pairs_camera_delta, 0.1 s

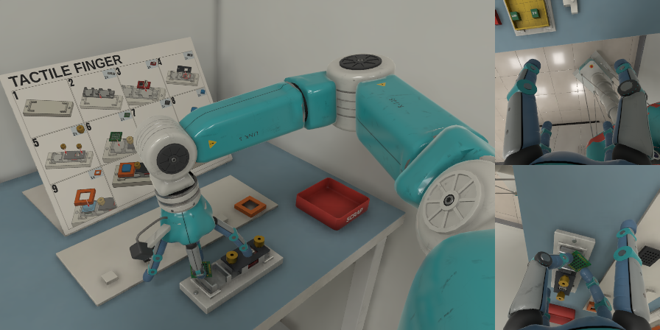R -74 153 685, 15 82 55, -20 -52 83, 20, tips 0 -18 122, 81 0 120, 0 15 121, -76 0 122. L -205 172 235, -4 86 51, 14 -50 85, 126, tips 0 73 123, 73 0 123, 0 -73 123, -73 0 123. Camera 536, 4 -86 -51

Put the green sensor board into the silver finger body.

R: position x=+15 y=+1 z=+0 rotation rx=+1.3 ry=-18.1 rz=-12.6 grip=-15 thumb thumb_x=+0 thumb_y=+5 thumb_z=-2 index index_x=+4 index_y=+0 index_z=-3 middle middle_x=+0 middle_y=-8 middle_z=-4 ring ring_x=+0 ring_y=+0 ring_z=+0 | L: position x=+0 y=+0 z=+0 rotation rx=+0.0 ry=+0.1 rz=+0.0
